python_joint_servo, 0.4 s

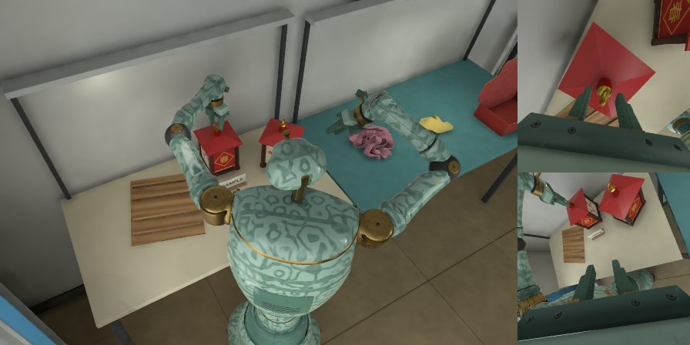R joints 112 47 -68 112 145 -95 -104, 401 -98 471, 17 58 -80, 48 -76 -45, 30. L joints 102 44 -93 62 132 -116 25, 575 373 258, -1 1 -100, -53 -85 0, 42. Torso joints 388. Base. Camera -649 29 1445, 64 8 -77, 16 -99 3
right.servo_j([1.953, 0.823, -1.181, 1.953, 2.538, -1.666, -1.813])
right.gripper.move(0.030)
left.servo_j([1.772, 0.763, -1.622, 1.090, 2.298, -2.018, 0.437])
left.gripper.move(0.042)
torso.move(0.388)
base.move(0.000, 0.000, 0.000)

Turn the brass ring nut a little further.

right.servo_j([1.957, 0.822, -1.181, 1.951, 2.541, -1.668, -1.811])
left.servo_j([1.883, 0.755, -1.831, 1.098, 2.368, -1.896, 1.344])
torso.move(0.387)
